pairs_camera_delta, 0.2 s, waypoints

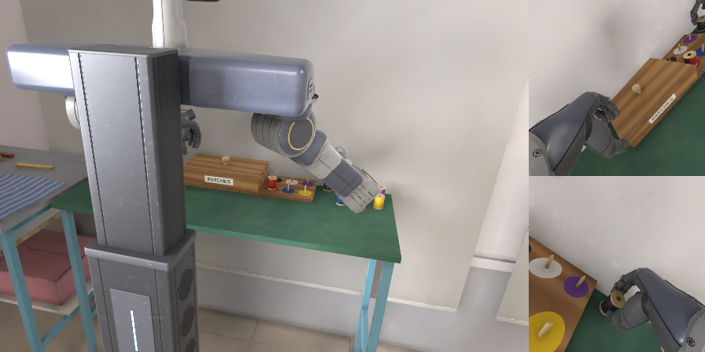R 245 22 1464, 3 76 65, 23 -64 73, 28, tips 15 24 124, 24 68 126, 7 67 125, -10 40 60, -21 39 54. L -265 -101 1381, -1 87 49, -47 43 -77, 45, tips 15 -16 125, 20 -77 125, 4 -76 125, -12 -77 121, -27 -79 109. Base. Camera 631, 4 -92 -40

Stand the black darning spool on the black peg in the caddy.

R: position x=+0 y=-3 z=-1 grip=-15 thumb thumb_x=+1 thumb_y=+8 thumb_z=-1 index index_x=-1 index_y=-5 index_z=-1 middle middle_x=+0 middle_y=-3 middle_z=-1 ring ring_x=+0 ring_y=+1 ring_z=-1 little little_x=+0 little_y=+0 little_z=+0 | L: position x=+0 y=+0 z=+0 grip=-1 thumb thumb_x=+0 thumb_y=+0 thumb_z=+0 index index_x=+0 index_y=+0 index_z=+0 middle middle_x=+0 middle_y=+0 middle_z=+0 little little_x=+0 little_y=+1 little_z=+0
